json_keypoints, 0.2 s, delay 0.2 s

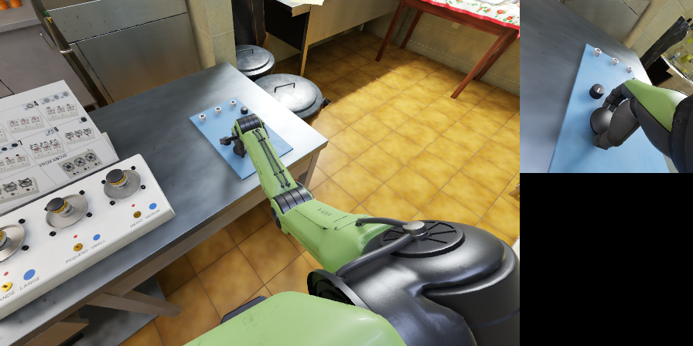R 676 -217 24, 0 0 -100, 99 -15 0, 55, tips 15 8 124, 24 79 125, 7 78 125, -10 40 66. Base. Head -26 54. Camera 116 -32 672, 52 -25 -81, -44 -90 0
{"arm": {"points": [675.3, -217.1, 143.9, 638.6, -211.3, 23.8, 712.8, -223.0, 24.1], "thumb": [15.0, 8.3, 124.4], "index": [23.7, 78.6, 125.4], "middle": [6.5, 78.2, 125.5], "ring": [-10.0, 39.8, 65.9]}, "base": [0.0, 0.0, 0.000], "head": [-0.451, 0.951]}

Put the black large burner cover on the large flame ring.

{"arm": {"points": [675.1, -217.2, 161.6, 647.4, -212.9, 41.6, 703.4, -221.8, 41.7], "thumb": [16.1, 24.0, 123.2], "index": [23.0, 70.5, 124.1], "middle": [6.0, 69.8, 123.1], "ring": [-10.0, 40.2, 61.1]}, "head": [-0.450, 0.951]}
